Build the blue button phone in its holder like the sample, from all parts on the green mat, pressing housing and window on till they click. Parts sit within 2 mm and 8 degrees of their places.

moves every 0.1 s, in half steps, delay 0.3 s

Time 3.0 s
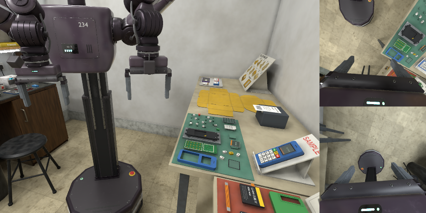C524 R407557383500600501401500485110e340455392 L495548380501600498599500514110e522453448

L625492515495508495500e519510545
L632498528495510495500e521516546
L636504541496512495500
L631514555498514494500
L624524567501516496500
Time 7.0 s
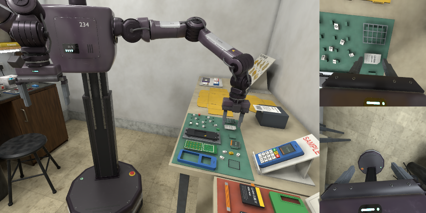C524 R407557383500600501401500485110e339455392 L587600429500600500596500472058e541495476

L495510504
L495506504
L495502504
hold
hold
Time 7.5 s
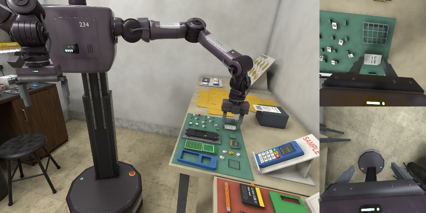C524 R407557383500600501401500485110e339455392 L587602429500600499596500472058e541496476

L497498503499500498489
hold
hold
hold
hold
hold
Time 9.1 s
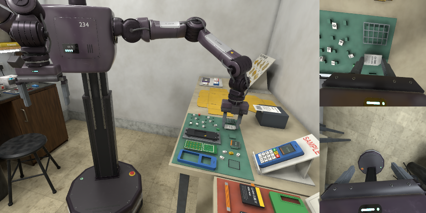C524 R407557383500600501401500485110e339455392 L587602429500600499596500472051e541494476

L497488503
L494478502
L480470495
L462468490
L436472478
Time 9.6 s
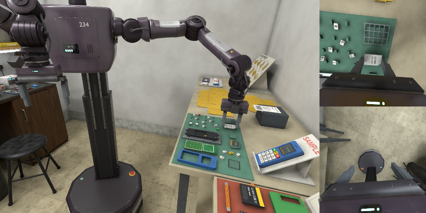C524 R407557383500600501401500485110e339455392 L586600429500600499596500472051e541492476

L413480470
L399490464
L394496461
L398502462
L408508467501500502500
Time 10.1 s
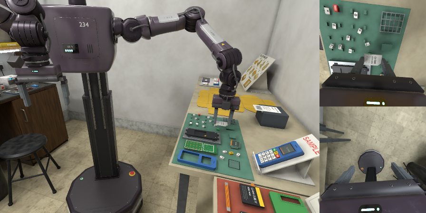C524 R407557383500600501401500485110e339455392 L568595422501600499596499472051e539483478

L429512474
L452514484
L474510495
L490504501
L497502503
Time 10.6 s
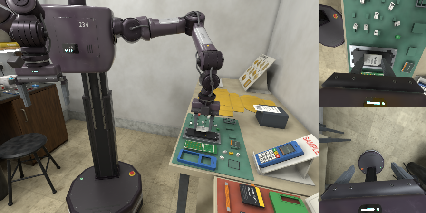C524 R407557383500600501401500485110e339455392 L547598413500600500596500472051e540490477

hold
L499500502
hold
hold
hold
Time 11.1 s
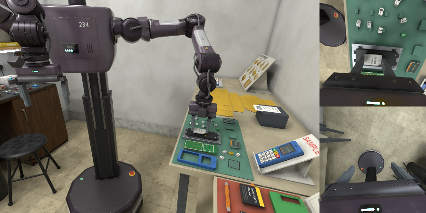C524 R407557383500600501401500485110e339455392 L546599413500600500596500472051e541491477

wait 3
L498500501
hold
L499498502
hold
hold
L501500502
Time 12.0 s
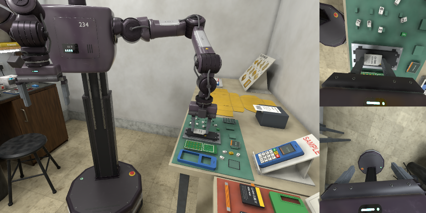C524 R407557383500600501401500485110e339455392 L546599412500600500596500472051e541492477

L501504502
L499508502
L499508502
hold
hold
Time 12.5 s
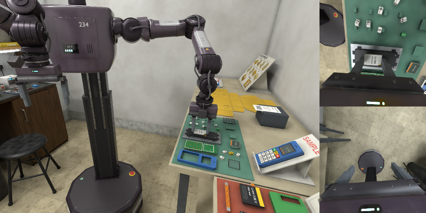C524 R407557383500600501401500485110e339455392 L547600412500600500596500472051e541493477

hold
L497498503500502500514
hold
hold
hold
L499498502500500500505
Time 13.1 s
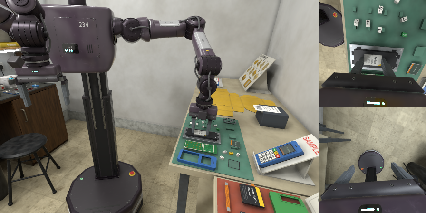C524 R407557383500600501401500485110e339455392 L547601412500600500596500471051e541493477

L498498501500500500489
hold
hold
hold
hold
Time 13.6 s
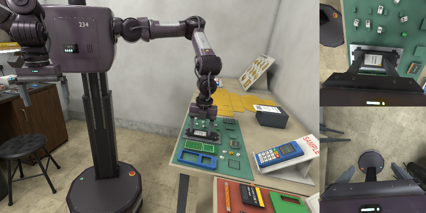C524 R407557383500600501401500485110e339455392 L546601412500600500596500471064e541494477

L499492502
L498484501500504500500
L496480493499526498500
L493480483499552498507
L490486472500572500500
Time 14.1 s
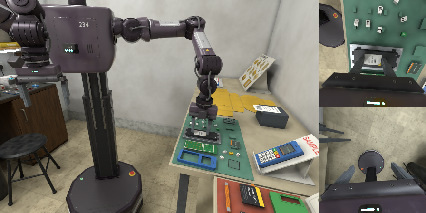C524 R407557383500600501401500485110e339455392 L547600412500600500595500470054e541493477

L489490460500586500500
L489494451500594500500
L486498448500600500500
L484506450499598498500e492558455
L485510454499592498500e494524450
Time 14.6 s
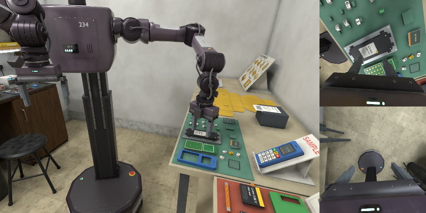C524 R407557383500600501401500485110e339455392 L545596403500600500554500416061e541507473

L490512465499580498500e497508457
L494516477499564498500e496508470
L495510491500536500500
L498502501500512500500
hold
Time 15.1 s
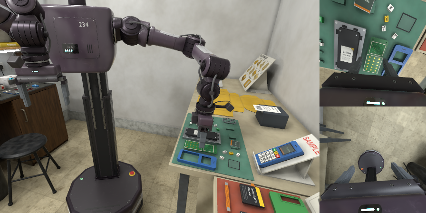C524 R407557383500600501401500485110e339455392 L542600391500600500477500403061e539514463

L499498502
hold
L498506501498500501500
L498514501
L499512502
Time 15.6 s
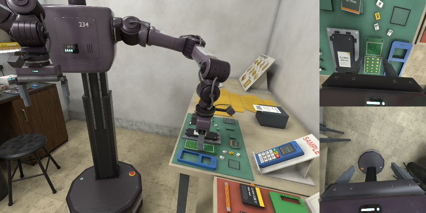C524 R407557383500600501401500485110e339455392 L542601391500600500472500404061e539515462

L499506502
hold
hold
L496498501500500500489
hold
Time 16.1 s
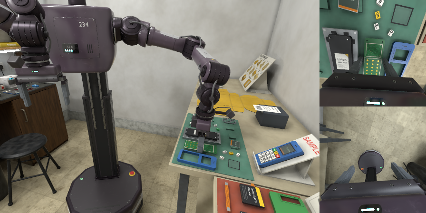C524 R407557383500600501401500485110e339455392 L542603391500600499471499404061e539515462

L499498502
hold
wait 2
L498496501499500498495
hold
hold
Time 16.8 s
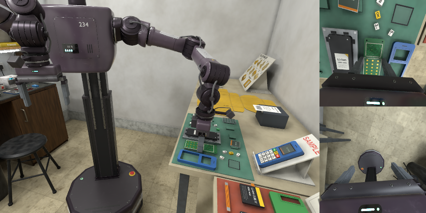C524 R407557383500600501401500485110e339455392 L542603391500600500471499404054e539515462

L497498503
hold
L499496502
L499488502
L500478508
L510462543
L520456580499500502500
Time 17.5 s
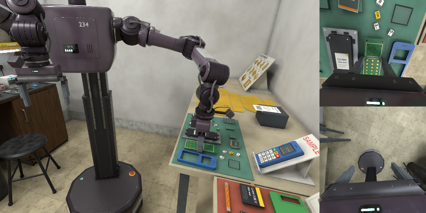C524 R407557383500600501401500485110e339455392 L542602391500600499471500404054e539515462

L527478598
L526506594
L514514556
L503508518
hold
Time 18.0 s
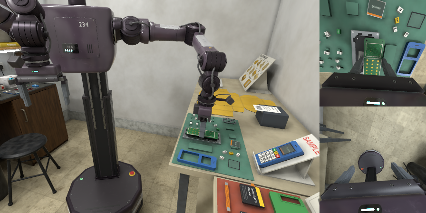C524 R407557384500600500401500485110e339455392 L548597410499600499472499404054e541496477

L498500501
hold
hold
L499498502
L498500501
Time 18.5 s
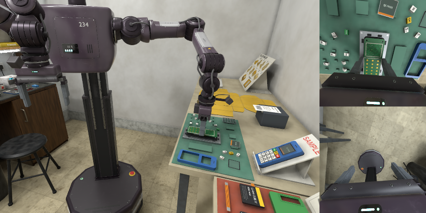C524 R407557383500600501401500485110e339455392 L548599412499600499471499404054e541495478

hold
hold
hold
hold
L499500502
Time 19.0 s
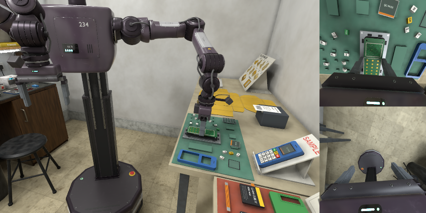C524 R407557383500600501401500485110e339455392 L548599412499600499472499404054e541495478

L499504502
L497508503
L497508503
hold
L498500501
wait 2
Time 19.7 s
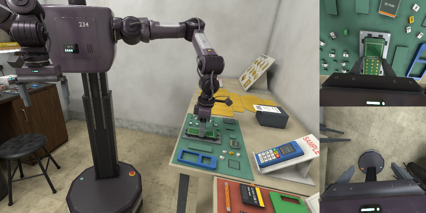C524 R407557383500600501401500485110e339455392 L548601412499600499472499404054e541496478

L499498502498500501514
L499498502498500501503
hold
hold
hold
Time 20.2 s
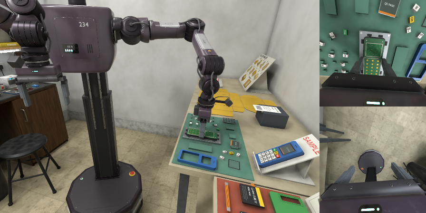C524 R407557383500600501401500485110e339455392 L549601412499600498472498404054e541495478

hold
hold
hold
L497490503
L499482504
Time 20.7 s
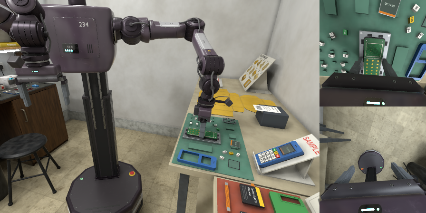C524 R407557383500600501401500485110e339455392 L549601412499600498472498404057e541495478

L511480511
L525484522
L546488539502500499500
L565490555
L581492567
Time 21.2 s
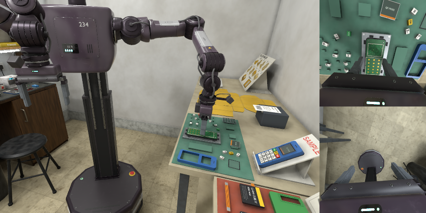C524 R407557383500600501401500485110e339455392 L551598414499600498471498404057e540492480

L591496574
L594498576
L592500576
L584504570
L575508560501500498500
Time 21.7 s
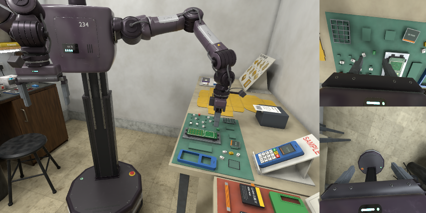C524 R407557383500600501401500485110e339455392 L574597432499600499472499404057e538483483

L553512543
L531514531
L515508517
hold
hold
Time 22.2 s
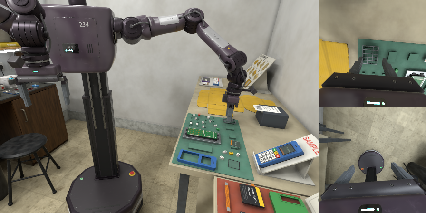C524 R407557383500600501401500485110e339455392 L591600447499600500471499404057e539486482

hold
L498504501
L498512501
L498512501
L499506502
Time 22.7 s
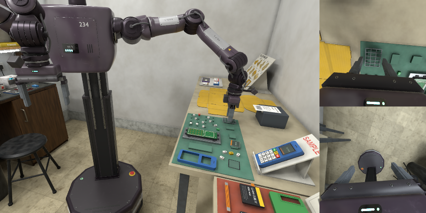C524 R407557383500600501401500485110e339455392 L592601447500600500471500404057e539487481

hold
hold
L496498501499500498490
hold
hold
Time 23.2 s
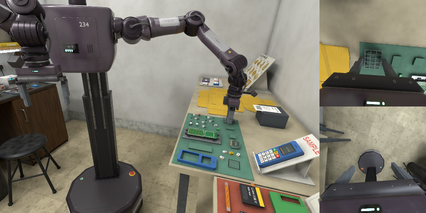C524 R407557383500600501401500485110e339455392 L592603447500600500471500404057e540488481

hold
hold
hold
hold
hold
L497488503
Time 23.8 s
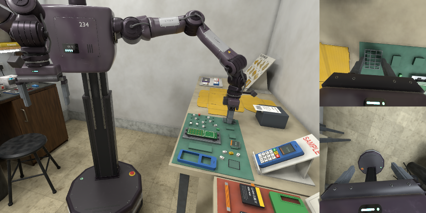C524 R407557383500600501401500485110e339455392 L592603447500600500471500404051e540488481

L496478501
L486474495
L473476487e496490509
L454478477e497494511
L438480465e495488512
L421484453
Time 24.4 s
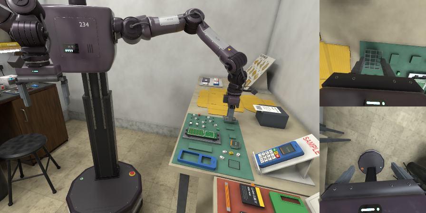C524 R407557383500600501401500485110e339455392 L591599446501600499471500404051e539484483

L410488446501500502500
L405494443
L403496442
L403500442
L408502445
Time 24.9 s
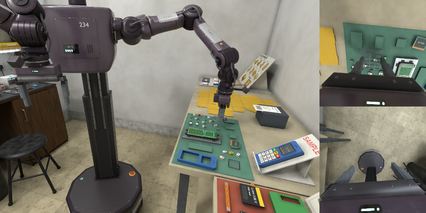C524 R407557383500600501401500485110e339455392 L571595433500600500471500404051e538482485

L420506450
L432508459
L448512471
L466512482
L484508494
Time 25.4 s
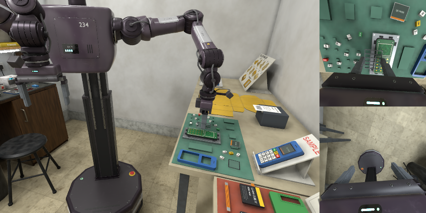C524 R407557383500600501401500485110e339455392 L548596418500600500471500404051e540490481

hold
L499498502
hold
hold
L498502501
